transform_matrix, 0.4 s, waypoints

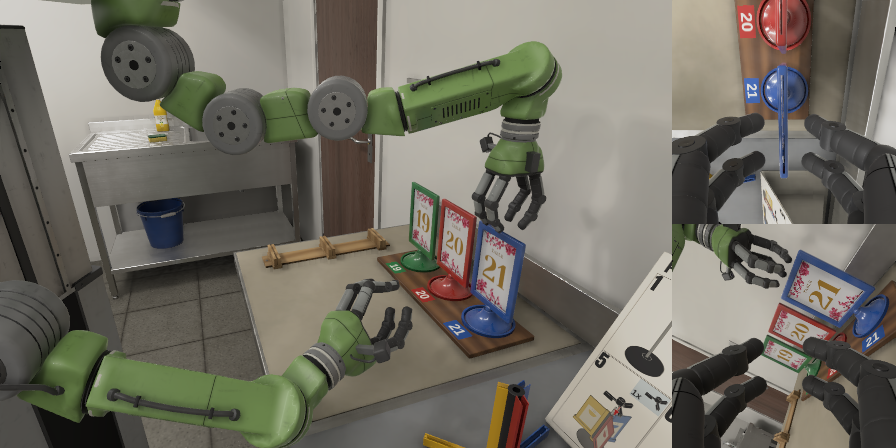R 498 113 158, 47 87 13, 45 -11 -89, 31, tips 19 -24 146, 18 24 147, -18 24 146, -18 -24 146. L 686 291 238, -1 0 -100, 87 49 -1, 32, tips 19 24 146, 18 -24 147, -18 -24 146, -18 24 146. Base. Camera 540 -463 541, -20 90 -40, 98 21 -2
right matrix: 0.760 0.449 0.471 0.498 -0.474 -0.115 0.873 0.113 0.446 -0.886 0.125 0.158; gripper: 0.031; thumb: 0.019 -0.024 0.146; index: 0.018 0.024 0.147; middle: -0.018 0.024 0.146; ring: -0.018 -0.024 0.146
left matrix: -0.494 0.870 -0.014 0.686 0.870 0.494 0.001 0.291 0.008 -0.012 -1.000 0.238; gripper: 0.032; thumb: 0.019 0.024 0.146; index: 0.018 -0.024 0.147; middle: -0.018 -0.024 0.146; ring: -0.018 0.024 0.146
base: 0.000 0.000 0.000

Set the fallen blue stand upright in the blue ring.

right matrix: 0.759 0.450 0.471 0.498 -0.475 -0.114 0.873 0.112 0.446 -0.886 0.127 0.159; thumb: 0.019 -0.023 0.146; middle: -0.018 0.024 0.147; ring: -0.018 -0.025 0.147
left matrix: -0.494 0.870 -0.017 0.632 0.870 0.494 0.000 0.259 0.009 -0.014 -1.000 0.268; index: 0.018 -0.025 0.147
